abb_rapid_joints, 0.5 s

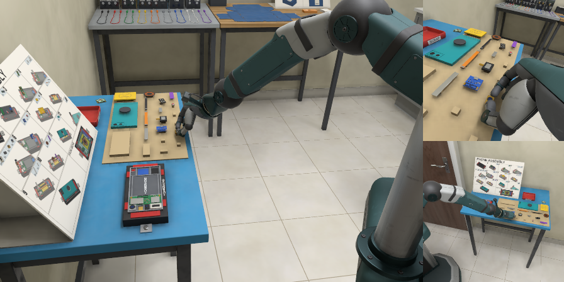R joints -68 60 74 -1 46, 311 714 13, -29 44 -85, 84 54 0, 3, tips 17 33 107, 18 58 109, 7 43 69. Torso joints 600. Base. Camera -476 267 542, 78 34 -53, 41 -91 3
MoveAbsJ [-68.0,59.8,74.1,-1.1,46.0], vmax, fine, tool0;
g_MoveTo 3.2;
Set_thumb [17.4,32.5,107.0];
Set_index [18.2,57.9,108.9];
Set_middle [6.7,43.4,69.0];
Set_torso [599.6];
Set_base [0.0,0.0,0.0];

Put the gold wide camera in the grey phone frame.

MoveAbsJ [-67.8,51.2,86.1,-4.5,45.9], vmax, fine, tool0;
g_MoveTo 0.1;
Set_thumb [17.5,35.0,105.4];
Set_index [18.6,54.5,107.3];
Set_middle [6.6,43.4,69.0];
